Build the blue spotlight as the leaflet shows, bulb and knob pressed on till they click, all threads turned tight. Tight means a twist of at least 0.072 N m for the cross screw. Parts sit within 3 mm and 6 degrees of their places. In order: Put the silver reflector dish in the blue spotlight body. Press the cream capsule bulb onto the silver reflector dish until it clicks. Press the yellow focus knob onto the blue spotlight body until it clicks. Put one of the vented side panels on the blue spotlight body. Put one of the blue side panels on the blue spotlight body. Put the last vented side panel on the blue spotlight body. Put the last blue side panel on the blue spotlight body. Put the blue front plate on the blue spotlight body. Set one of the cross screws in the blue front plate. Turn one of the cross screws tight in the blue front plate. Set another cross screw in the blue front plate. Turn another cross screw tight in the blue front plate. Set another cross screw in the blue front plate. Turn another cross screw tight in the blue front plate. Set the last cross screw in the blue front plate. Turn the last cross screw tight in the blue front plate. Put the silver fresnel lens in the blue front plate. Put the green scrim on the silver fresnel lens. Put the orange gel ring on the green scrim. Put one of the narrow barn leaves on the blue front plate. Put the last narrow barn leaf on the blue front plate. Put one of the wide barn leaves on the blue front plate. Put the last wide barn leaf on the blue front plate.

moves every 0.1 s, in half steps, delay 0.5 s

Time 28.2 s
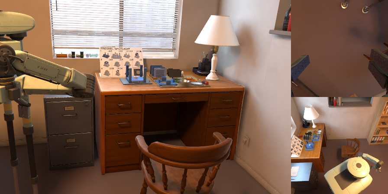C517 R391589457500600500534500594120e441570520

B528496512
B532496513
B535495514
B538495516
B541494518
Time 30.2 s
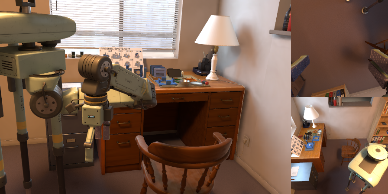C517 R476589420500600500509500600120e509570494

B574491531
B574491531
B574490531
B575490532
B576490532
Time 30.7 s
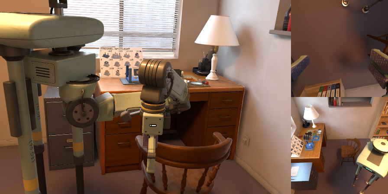C517 R516589411500600500498500600120e540570488

B575491531
B576491532
B574491531
B575491531
B572491530
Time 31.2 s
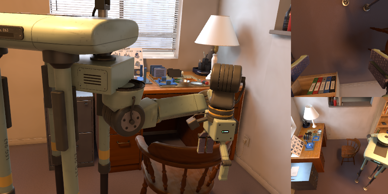C517 R560589407500600500486500599120e575570486

B573491531
B570491530
B570491530
B569491529
B567491528
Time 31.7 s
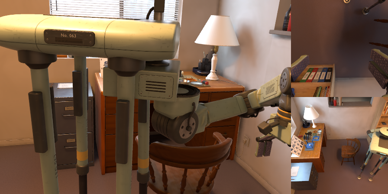C517 R600589407500600500475500597120e610570487

B566492527
B564492527
B561492526
B559492525
B557492523
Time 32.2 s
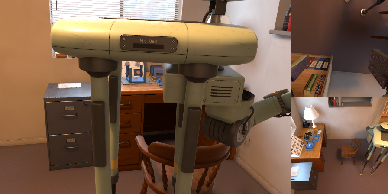C517 R646589413500600500463500593120e642570493

B554493523
B553493522
B549494521
B546494519
B542494518
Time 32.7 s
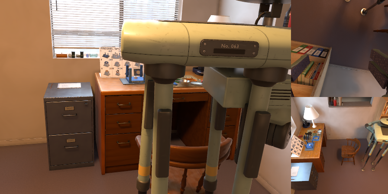C517 R679589421500600500455500589120e670570501

B540494517
B538495516
B533495514
B530496513
B527496511
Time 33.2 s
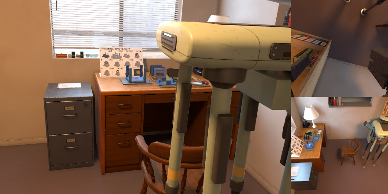C517 R711589431500600500447500585120e693570510

B524496510
B521497509
B517498507
B513498505
B510498504
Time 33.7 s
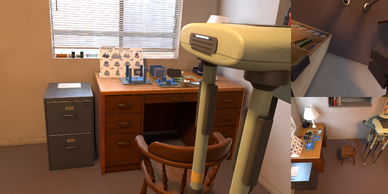C517 R731589440500600500442500581120e708570517

B506499503
hold
hold
hold
hold
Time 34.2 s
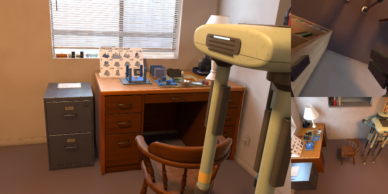C517 R741589445500600500440500580120e716570521

hold
hold
B501500501
B503499505
B507499510
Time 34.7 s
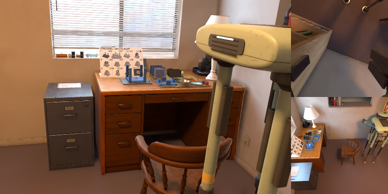C517 R742589445500600500439500579120e717570521

B512498516
B516498522
B520498528
B523497534
B527496539
B531496544
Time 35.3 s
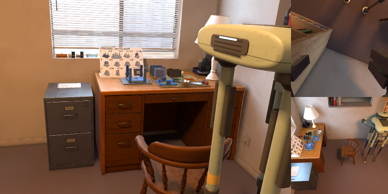C517 R743589447500600500438500578120e717570523

B535496549
B539496555
B541496558
B544496562
B547495566
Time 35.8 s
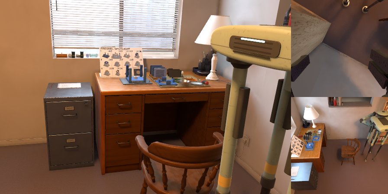C517 R754589466500600500428500570120e717570536

B549495570
B550495572
B552495575
B554495576
B555495578
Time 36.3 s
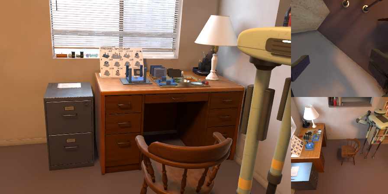C517 R764589501500600500415500552120e714570560

B557495581
B558496581
B558496581
B557495582
B557495581
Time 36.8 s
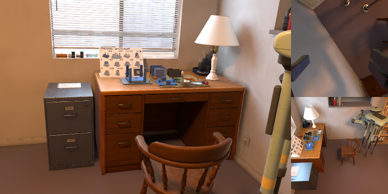C517 R767589548500600500404500526120e702570590

B556495580
B556495579
B556495579
B554495576
B551495573
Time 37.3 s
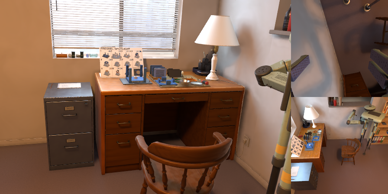C517 R754589599500600499400500495120e680570618

B550495571
B548496568
B547496567
B544495562
B540495556
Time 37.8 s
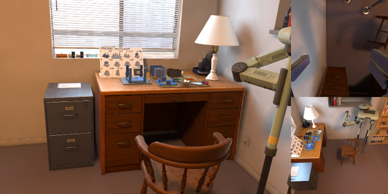C517 R728589641500600499406500466120e651570638

B537496553
B534496549
B530496544
B526497538
B523497533
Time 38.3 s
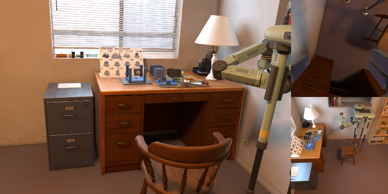C517 R697589669500600500418500443120e622570646

B520497528
B516498522
B511499516
B507499510
hold
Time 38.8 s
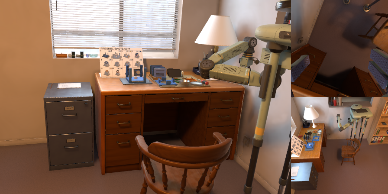C517 R673589683500600500428500430120e602570648

B504498502
B511495504
B521491509
B530487512
B538484515
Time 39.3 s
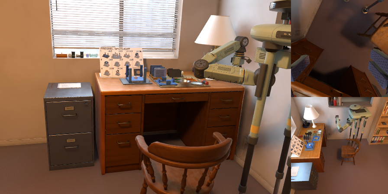C517 R663589687500600500433500426120e593570648

B544481517
B550479520
B556477523
B559475524
B562474525
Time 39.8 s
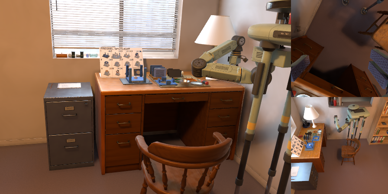C517 R660589695500600500435500424120e591570654

B563473525
B562474525
B561475524
B560475524
B556477522
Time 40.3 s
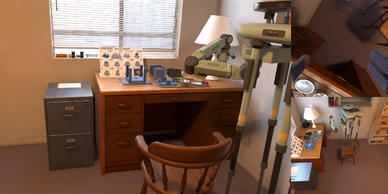C517 R646589725500600500442500419120e582570676

B550479520
B545481518
B537484515
B529488512
B521491509
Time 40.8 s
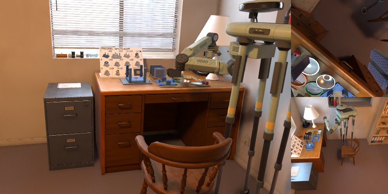C517 R629590756500600500450500414120e569570701

B512494505
hold
hold
hold
hold
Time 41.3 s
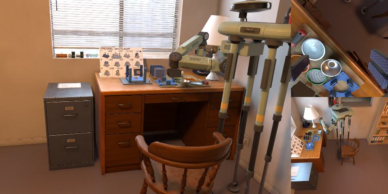C517 R616589774500600500455500411120e559570717

hold
hold
R500498500e500490496
R498498501e498482487
R492504506e499482485
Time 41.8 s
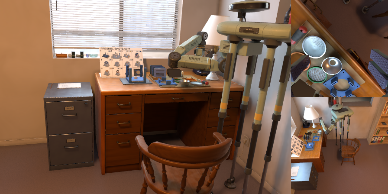C517 R615589775500600500455500411120e558570719

R487514513500500500496e498486483
R476530523e499482476
R467544532e497472463
R459556539502498499500e502460463
R450564543e507446470
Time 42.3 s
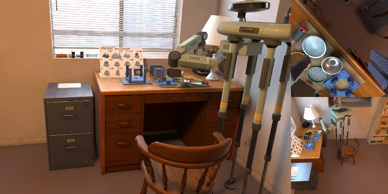C517 R615589776500600500455500411120e558568718

R447570545501498502500e504466487
R448568547e499502503
R453564544503498501500
R459558539
R469544531
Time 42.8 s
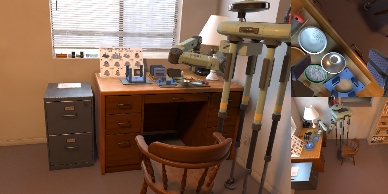C517 R606601784501600499456500410116e558561711

R476534523
R487520513
hold
hold
hold
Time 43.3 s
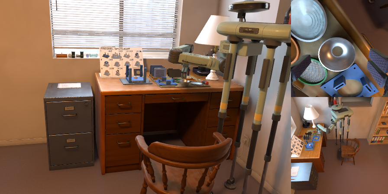C517 R594618795500600499457500410116e558561712

R504512498
R508524498
R508528498
R504524498
R502516499
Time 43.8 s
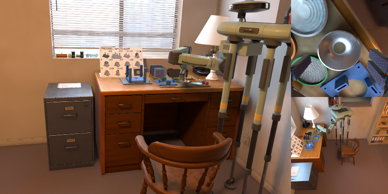C517 R591621797500600500457500410116e558563713

hold
hold
R498500501500498500473
hold
R500500500500500500500
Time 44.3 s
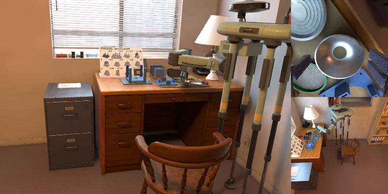C517 R592627797500600500457500410116e558566714

hold
hold
hold
hold
hold
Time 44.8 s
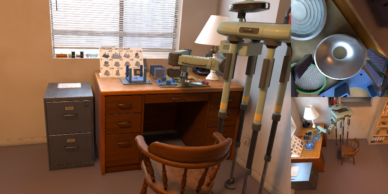C517 R592627797500600500458500409107e558566714

R500500500500500500490
hold
hold
hold
hold
R500492500
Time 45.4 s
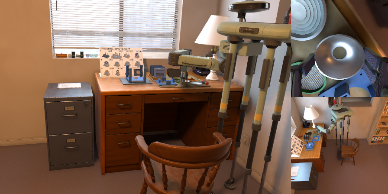C517 R592627797500600500458500409097e558566714

R500484500
R502478495
R505474488
R512464480
R518454473
R519450468
R519450468
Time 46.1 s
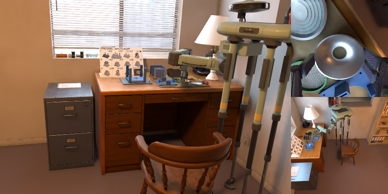C517 R592626797500600500458500409096e558565714

R517458471
R513468478
R506484490
R501496497
R500500500
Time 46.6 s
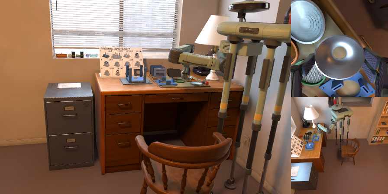C517 R596615791500600500458500409096e558559709

hold
B500500501
B506498508
B518493522
B531489537
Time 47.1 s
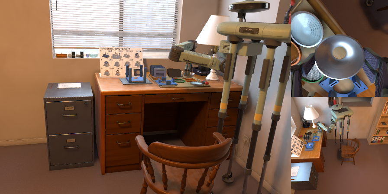C517 R599608786500600500457500409096e559556706

B542485551
B550483560
B555482565
B555482566
B553483564
B547485557
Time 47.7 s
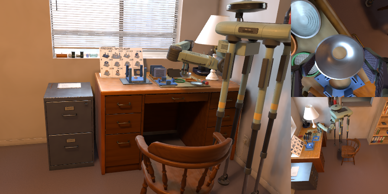C517 R589608788500600500463500407096e554556705

B539487547
B526491533
B514495518
hold
hold
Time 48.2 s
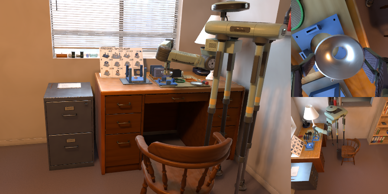C517 R549608789500600500486500401096e534556700

hold
hold
hold
hold
R500474500
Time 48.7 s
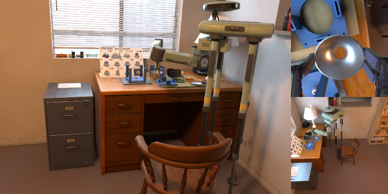C517 R531608786500600500497500400096e526556696

R495446503
R480426510500498500500
R462422522500494500500
R437440534500490500500
R415462545500484500500
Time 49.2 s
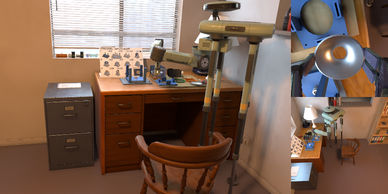C517 R531608786500600500497500400096e526556696

R406484550500480500500
R401496552499478503500
R401504552499478503500
R403512552501480502500
R412538547502482504500
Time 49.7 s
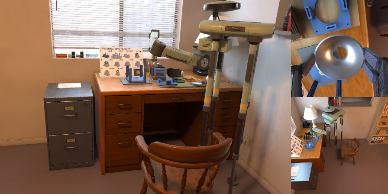C517 R520590792501600500503500400096e526548702

R426564540502488504500
R453584526502494504500
R477590512502496504500
R492580502
R500560500
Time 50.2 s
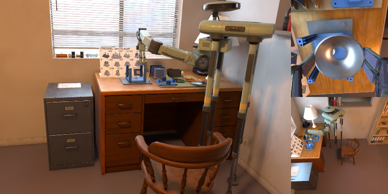C517 R494590805502600499522499402096e521547720

R500530500
R500510500
hold
hold
R502502499
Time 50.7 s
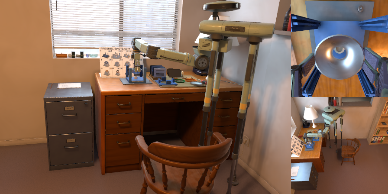C517 R485611810500600500527500404096e519557726

R502506499
R500510500
R500510500
R501508502
R501510502
R500510500
R500510500
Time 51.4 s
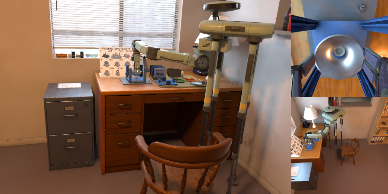C517 R485614810500600500527500404096e518559726

R500510500
R500510500
R500510500
R500508500
R500508500
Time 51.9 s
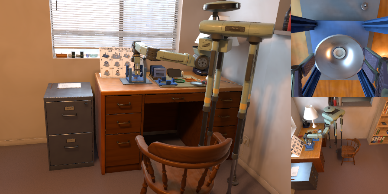C517 R485617810500600500527500404096e518560726

R502510499
R502510499
R500510500
hold
R500500500
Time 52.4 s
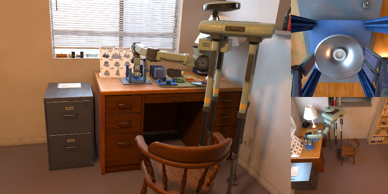C517 R485619810500600500527500404096e518562725

hold
hold
hold
hold
hold
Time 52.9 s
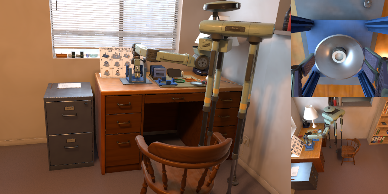C517 R486621810500600500527500404096e518563725

R500500500500500500517
hold
hold
hold
hold
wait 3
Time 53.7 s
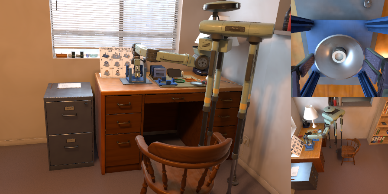C517 R486621810500600500527500404106e518563725

R500486500
R500468500
R500450500
R502438499
R504418503
R513406507
R535410520
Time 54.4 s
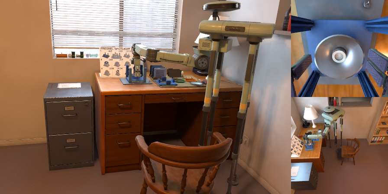C517 R486621810500600500527500404114e518562725

R560430535500500500460
R582462546499502498460
R592490550499502498460
R596508552500500500460
R594512553500500500460
